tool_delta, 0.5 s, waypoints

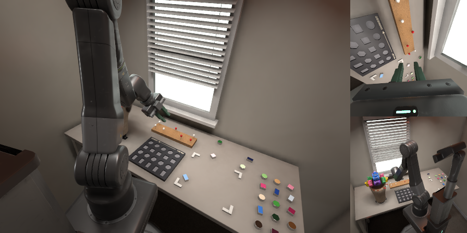R -19 468 689, 59 79 17, 49 -52 70, 28. Base. Camera 672, 4 56 83, 100 -6 0

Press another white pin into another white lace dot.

R473561679522468443500 B500500500
